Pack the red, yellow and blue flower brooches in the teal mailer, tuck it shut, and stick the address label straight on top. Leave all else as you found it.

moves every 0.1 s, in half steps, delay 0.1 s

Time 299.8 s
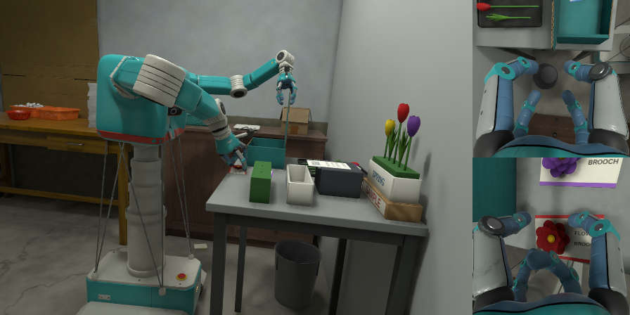C512 R507560501541586531432552448009t500460623i535500625m500483579r466500626e460496420 L558505595504586450421471445045t500529623i529500623m500471623r471500623e502492655

Ri496500501
Ri496500500r505500499
R499500498
R499498498i497500500
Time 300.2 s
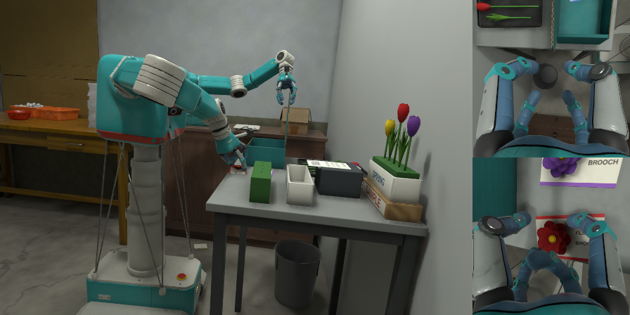C512 R507560501542586531432552448009t500460623i533500626m500483579r469500625e460495420 L558505595504586450421471445045t500529623i529500623m500471623r471500623e502492655

R500494500
hold
R498496501
Rr501500500
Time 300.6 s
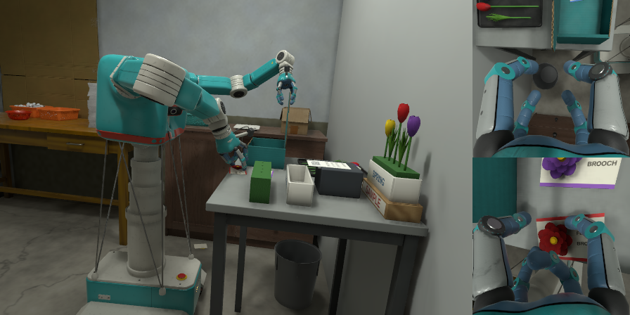C512 R507560501541586531431551448009t500460623i531500626m500483579r472500625e460495420 L558505595504586450421471445045t500529623i529500623m500471623r471500623e502492655

hold
hold
R500480500
R502460499
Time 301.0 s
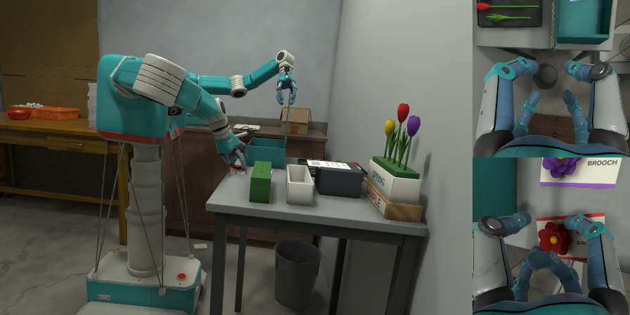C512 R507559501541586531431551449009t500460623i531500626m500483579r472500625e459494419 L558505595504586450421471445045t500529623i529500623m500471623r471500623e502492655

R506450500
R510454499
R508470499
hold
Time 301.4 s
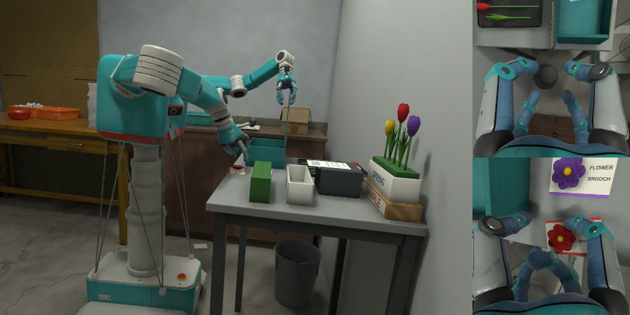C512 R509550501541586531432552448009t500460623i531500626m500483579r472500625e459489419 L558504595504586450421471445045t500529623i529500623m500471623r471500623e502492655

hold
hold
hold
hold
